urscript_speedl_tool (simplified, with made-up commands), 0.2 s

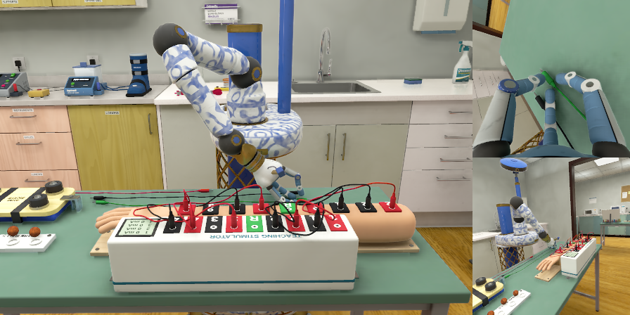R 165 480 977, 73 69 0, -69 73 0, 22, tips 0 -20 147, 17 7 146, -17 7 146. Base. Camera 1297, -1 34 94, 100 2 0

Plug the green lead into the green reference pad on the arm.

speedl(in_tool([0.000, 0.000, 0.000, 0.00, 0.00, 0.00]), a=5)
rq_move(250)
set_thumb([0.000, 0.013, 0.000])
set_index([-0.043, -0.027, -0.030])
set_middle([0.040, -0.028, -0.029])
set_base([0.000, 0.000, 0.00])
